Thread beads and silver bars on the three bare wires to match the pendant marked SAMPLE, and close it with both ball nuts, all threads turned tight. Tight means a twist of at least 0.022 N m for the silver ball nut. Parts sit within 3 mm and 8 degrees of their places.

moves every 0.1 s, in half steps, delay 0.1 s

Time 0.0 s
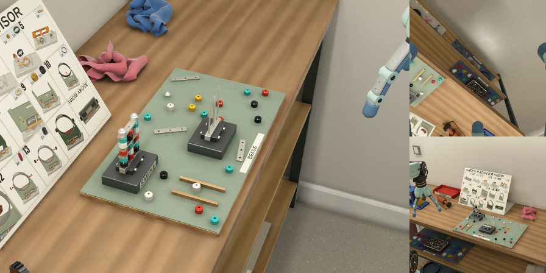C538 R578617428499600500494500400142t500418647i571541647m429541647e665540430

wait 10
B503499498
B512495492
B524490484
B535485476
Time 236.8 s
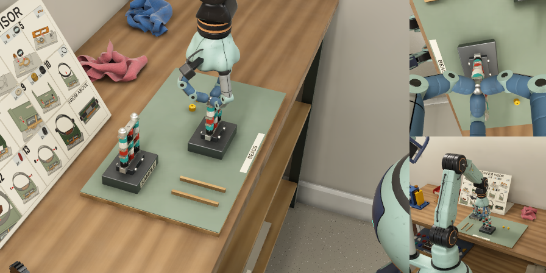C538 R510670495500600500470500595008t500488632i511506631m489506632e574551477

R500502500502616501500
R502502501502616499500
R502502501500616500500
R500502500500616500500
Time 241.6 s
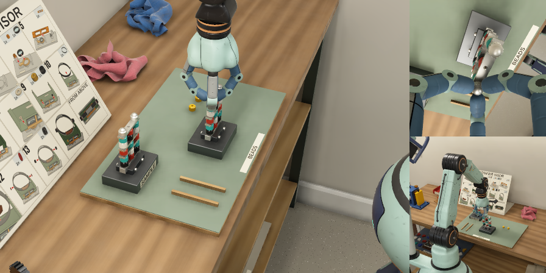C538 R510670495500600500584500446010t500487633i511506633m488507633e573551477

R500500500502600501500t500502497i496498496m504497496
R500500500502612501500i495498496
R500500500502616501500
R500502500500616500500
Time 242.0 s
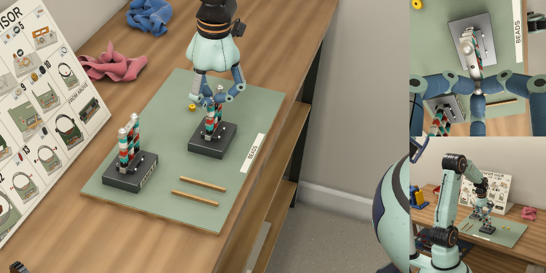C538 R510670495500600500535500406009t500488631i511506632m489506632e574551477

R500502500500616500500t500502500
R500502500501618498500m503498498
R500502500501614498500
R500502500502614501500
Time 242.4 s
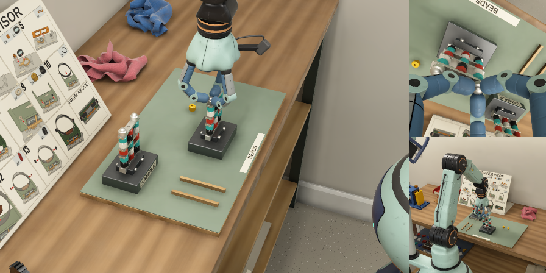C538 R510670495500600500441500419008t500488631i511506632m489506632e574551477

R500502500502616501500
R500502500500616500500
R499502502500616500500
R499502502500618500500
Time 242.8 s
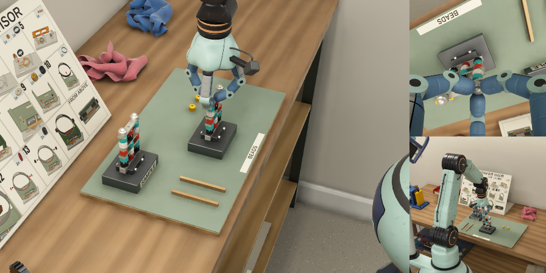C538 R510670495500600500402500483008t500488632i511506632m489506632e574551476

R499502502502616501500
R499502502502614501500
R500502500500614500500
R499502502500616500500
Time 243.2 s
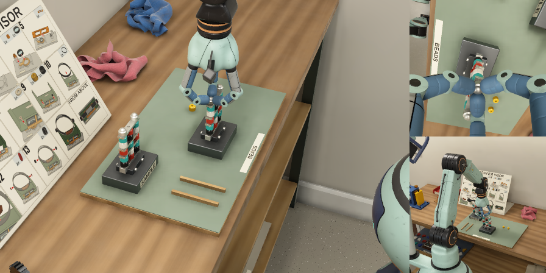C538 R510670495500600500432500573008t500488632i511506632m489506632e574551476

R499502502500616500500
R500502500502616501500
R500502500502618501500
R502502501500616500500
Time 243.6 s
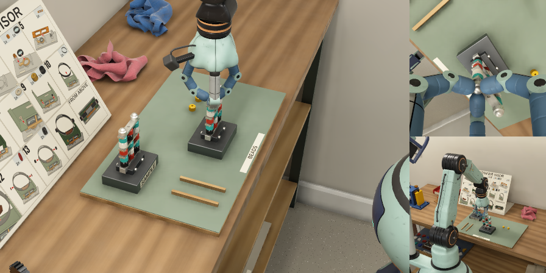C538 R510670495500600500513500599008t500488632i511506632m489506632e574551476

R501502502500616500500
R502502501501616498500
R500502500502616499500
R500502500502616501500
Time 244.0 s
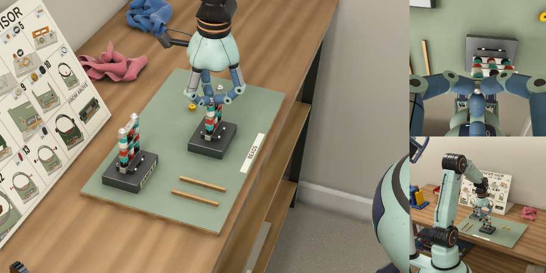C538 R510670495500600500585500553008t500488632i511506632m489506632e573551477

R500502500502608501500
R502502501500568500500
hold
hold
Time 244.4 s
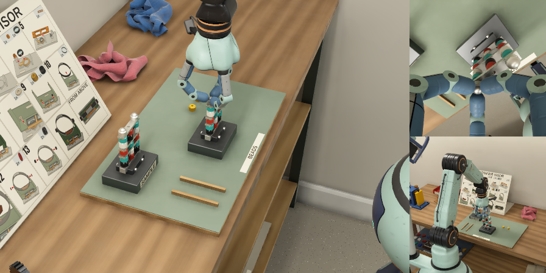C538 R510670495500600500600500492008t500488632i510506632m489506632e574551477

hold
R500500500500492500500t500501499i498499498m502499499
R500498500500476500500t500501500i499500500m501500500
R500498500500438500500t500498500i502501500m498501500
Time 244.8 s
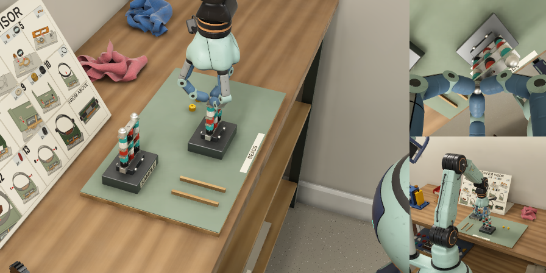C538 R510670495500600500600500497008t500488632i510506632m489506632e574551477

R500498500500402500500t500497500
R500500500500386500500
R500500500498384499500i502501500m499501500
R500500500498382499500
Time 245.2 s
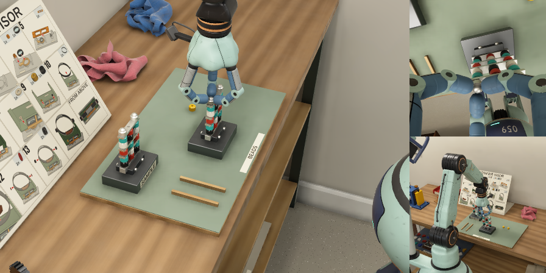C538 R510670495500600500584500555012t500485632i512507632m487507632e574551476

R500500500498382499500t500499501m499501501
R500500500498382499500i501501501
R500500500499382502500
R500500500499382502500
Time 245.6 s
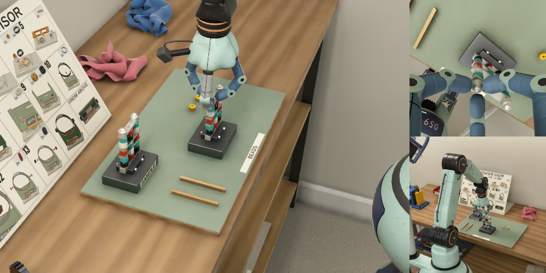C538 R510670495500600500498500600015t500484633i513508632m486507633e574551476

R500500500498384499500
R500500500498382499500
R500500500498382499500
R500500500500384500500
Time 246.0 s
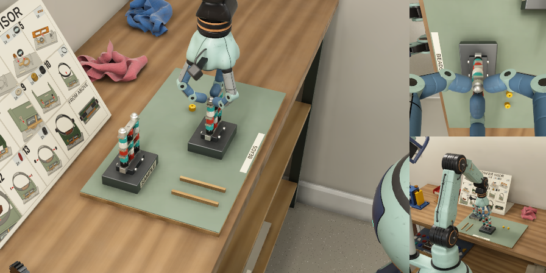C538 R510669495500600500421500561015t500484633i514508633m486508633e574551476

R500500500500384500500
R500500500498382499500
R500500500498382499500
R500500500500382500500
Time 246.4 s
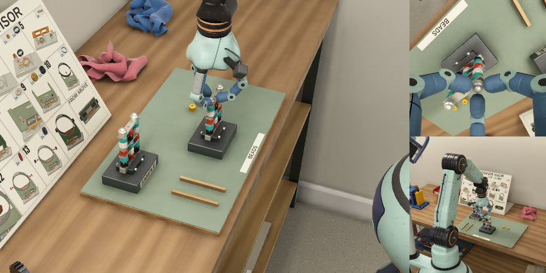C538 R510669495500600500401500489015t500484633i514508633m486508633e574551476

R500500500500382500500
R500500500498384499500
R500500500498384499500
R500500500499384502500
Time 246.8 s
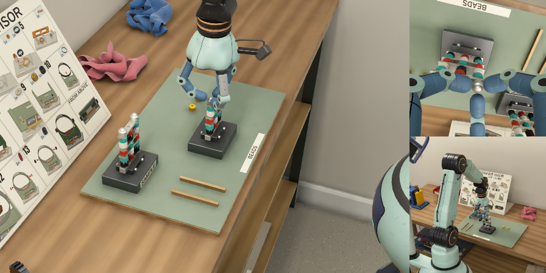C538 R510669495500600500447500415015t500484633i514508633m486508633e574551476

R500500500499384502500
R500500500498384499500
R500502500498382499500
R500504500500382500500
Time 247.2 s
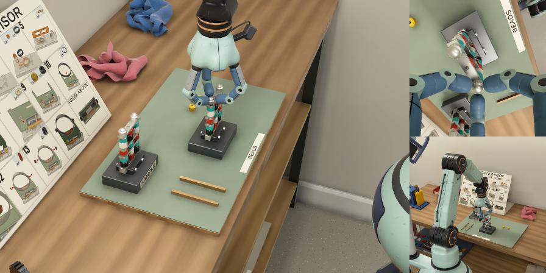C538 R510669495500600500532500405015t500484633i514508633m486508633e574551477

R500504500500390500500
R500502500500432500500
R500500500500476500500
hold
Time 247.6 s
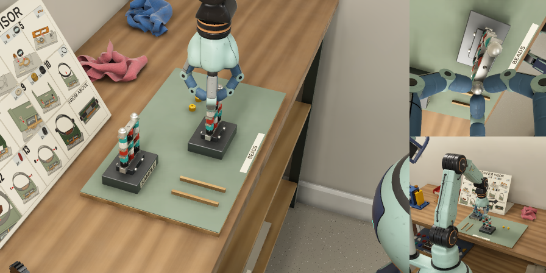C538 R510670495500600500588500453015t500484633i514508633m486508633e573551477

hold
R500500500500518500500t500505500i496497500m505498500
R500500500500538500500
R500500500500570500500t500505500i495497500m505498500
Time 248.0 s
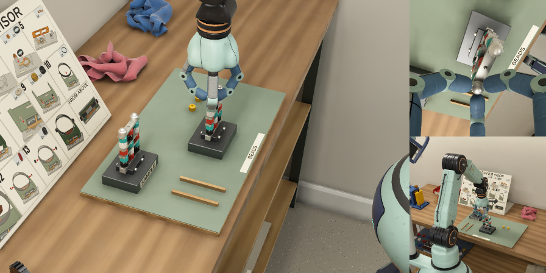C538 R510670495500600500586500449014t500485633i513508633m487507633e573551477

R500500500502598501500t500501499i498500499m501499499
R500502500502614501500t500503497i496498496m504497496
R500502500500616500500i495497495m505496495
R500500500500616500500m505497496
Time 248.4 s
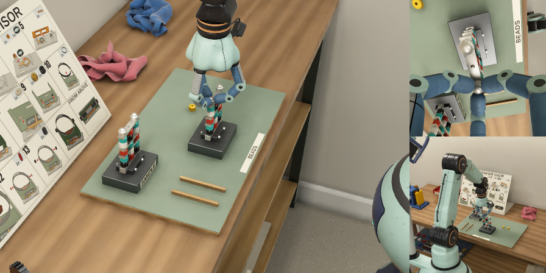C538 R510670495500600500535500406009t500487633i511506633m489506633e574551476

R500500500502616501500i496498497m504498497
R500500500502614499500
R500502500500616500500
R500502500500616500500
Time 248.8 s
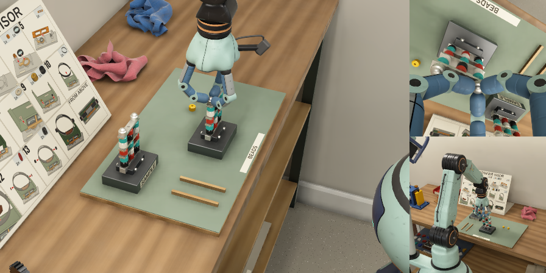C538 R510670495500600501450501413008t500488632i511506632m489506632e574551476

R500500500500614500500
R500502500500616500500
R500502500502616501500
R500502500502616499500
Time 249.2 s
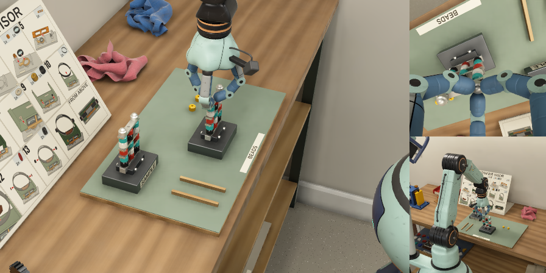C538 R510670495500600500401500484008t500488632i511506632m489506632e574551477

R500502500500616500500
R500502500500616500500
R500500500500616500500
R500502500502616501500
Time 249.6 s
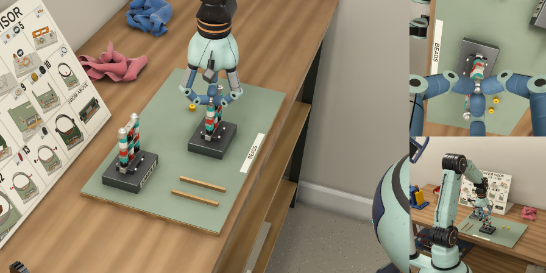C538 R510670495500600500432500573008t500488632i511506632m489506632e574551477

R500502500502616501500
R500502500500616500500
R500502500500616500500
R500500500502616501500
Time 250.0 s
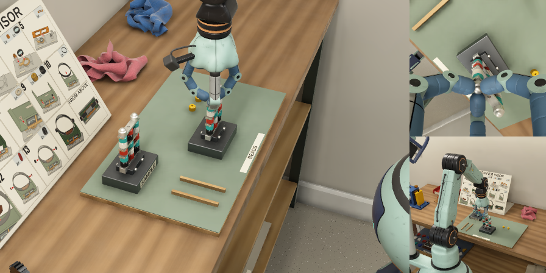C538 R510670495500600500514500599008t500488632i511506632m489506632e574551477

R500500500502616499500
R500502500500614500500
R499502502500614500500
R499502502502616501500
